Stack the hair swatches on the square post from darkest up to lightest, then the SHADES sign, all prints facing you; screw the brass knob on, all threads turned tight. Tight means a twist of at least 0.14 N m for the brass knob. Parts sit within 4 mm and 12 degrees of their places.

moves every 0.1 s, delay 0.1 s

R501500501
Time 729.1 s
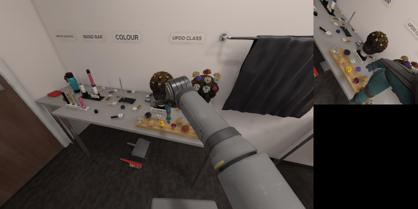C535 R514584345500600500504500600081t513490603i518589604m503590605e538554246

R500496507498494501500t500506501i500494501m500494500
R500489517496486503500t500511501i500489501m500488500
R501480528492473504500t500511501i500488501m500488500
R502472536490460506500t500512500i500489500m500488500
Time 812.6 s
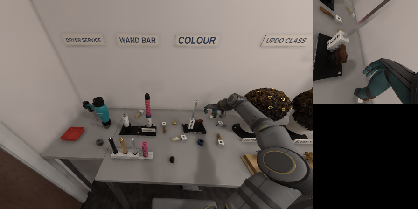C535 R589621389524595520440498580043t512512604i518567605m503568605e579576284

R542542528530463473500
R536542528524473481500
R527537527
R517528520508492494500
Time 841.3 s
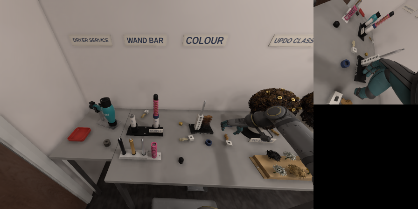C535 R600617344513597520417500555042t513512604i518567605m504567605e591579251

R523543482514475493500
R520546492511481495500
R513541502506488497500
R507533507503494498500
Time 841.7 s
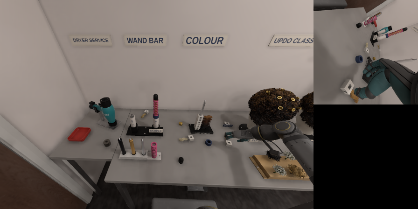C535 R607629340512592537406499533042t513512604i518567605m504567605e596589245

R504522507
R501512505
hold
hold
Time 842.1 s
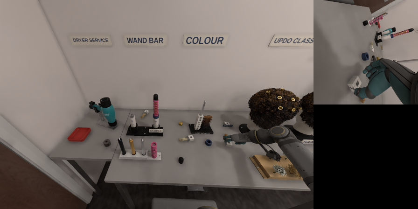C535 R608636341512591539405500530042t513512604i518567605m504567605e599593246

hold
R500500501
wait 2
R501506503
R502512505
R502516507
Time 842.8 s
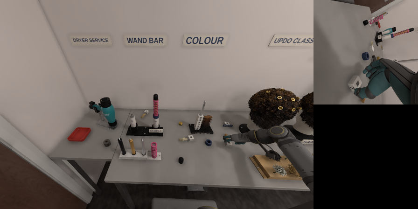C535 R608637342512591539405500530042t513512604i518567605m504567605e599593246

R502517507t500503500i500497500m500497500
R501514506t500509500i500492500m500492500
R501511505t500512500i500488500m500488500
Rt500501500i500498500m500499500
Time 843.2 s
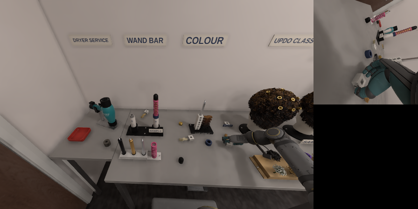C535 R609641344512591539405500530037t513514604i518564605m504564605e600596248

Rt500505499i499497499m500499499
Rt501510498i499495499m500499499
Rt501515497i499491498m500495499
Rt501512497
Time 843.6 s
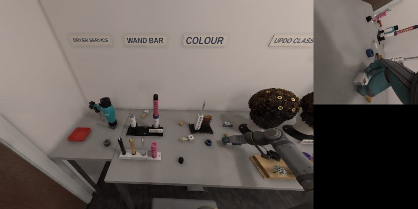C535 R609643344512591539405500530027t513520604i518559605m504560605e600596249

Rt501512497i500491498m500495499
Ri500490498
hold
R500498500i500491498
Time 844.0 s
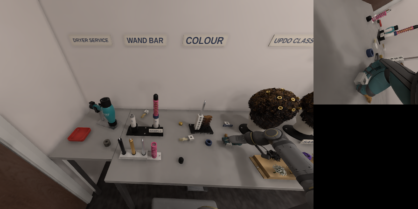C535 R609643344512591539405500530025t513521604i518559605m504559605e600596249

R500487500
R499473501
R496455506500504500500
R491441513499509500500
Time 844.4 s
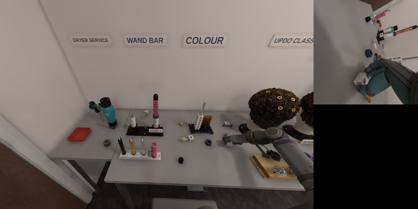C535 R609640344512591539405500530025t513521604i518558605m504559605e600595249

R484431524498517501500e483465514
R478427533497524501500e477460519
R473427540496530501500
R470428543496533502500
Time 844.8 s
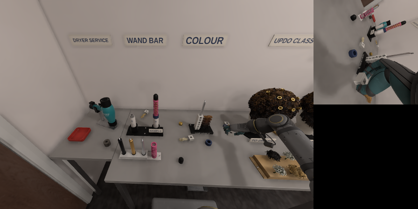C535 R606622349517592535409501543025t513521604i518558605m504559605e595586252

R467429544497536502500
R465430544498538502500
R461430542499540501500
R457431540500541500500
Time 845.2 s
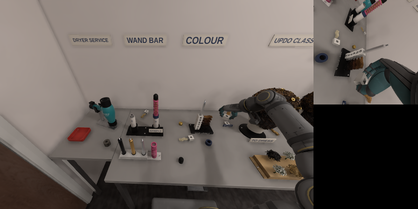C535 R598601362526594523430502571025t513521604i518558605m504559605e584572261

R451434534501543498500
R446440528503544497500
R443454519504542495500
R444470512505538494500
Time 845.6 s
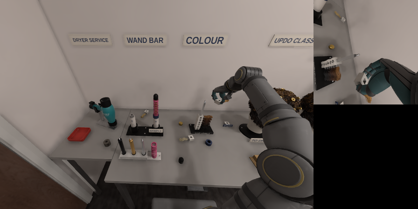C535 R584582372534594508467504594025t513521604i518558605m504559605e567563273

R456491506504528495500
R472506503503518497500
R486512501
R494511500501504499500
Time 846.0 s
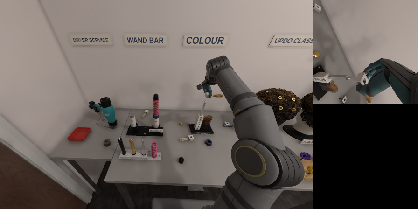C535 R571576375540592499500501600025t513521604i518558605m504559605e555560276

hold
R500503500
hold
hold
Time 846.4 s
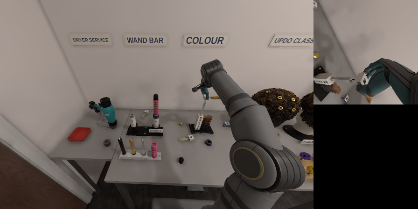C535 R569578375541591498504500600025t513521604i518558605m504559605e554559275

R500502501
R500505501
R500508500
R500511500
R500512500
